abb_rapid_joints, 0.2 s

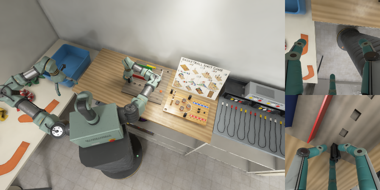R joints 69 44 -69 92 -145 118 39, 530 -277 61, 0 0 -100, -83 56 0, 35, tips 0 -25 146, 22 12 146, -22 12 146. L joints 121 47 -93 115 -105 122 -62, 399 214 329, 0 0 -100, 0 -100 0, 142, tips 0 82 147, 71 -41 147, -71 -41 147. Torso joints 428. Base. Camera -330 -201 1277, 47 -11 -87, -24 -97 0
T_ROB_R: MoveAbsJ [68.6,44.1,-69.4,92.0,-144.8,117.7,38.7], vmax, fine, tool0;
T_ROB_R: g_MoveTo 34.6;
T_ROB_R: Set_thumb [0.0,-25.2,146.0];
T_ROB_R: Set_index [22.4,12.2,146.2];
T_ROB_R: Set_middle [-22.0,12.5,146.3];
T_ROB_L: MoveAbsJ [120.7,46.6,-92.7,115.1,-104.7,122.1,-62.0], vmax, fine, tool0;
T_ROB_L: g_MoveTo 142.1;
T_ROB_L: Set_thumb [0.0,82.0,146.6];
T_ROB_L: Set_index [71.1,-41.0,146.5];
T_ROB_L: Set_middle [-71.1,-41.0,146.5];
Set_torso [428.5];
Set_base [0.0,0.0,0.0];

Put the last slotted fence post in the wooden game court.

T_ROB_R: MoveAbsJ [67.8,44.1,-69.3,91.9,-144.9,116.7,39.1], vmax, fine, tool0;
T_ROB_R: g_MoveTo 34.8;
T_ROB_R: Set_thumb [0.0,-25.4,146.1];
T_ROB_R: Set_index [22.4,12.3,146.1];
T_ROB_R: Set_middle [-21.8,11.9,146.4];
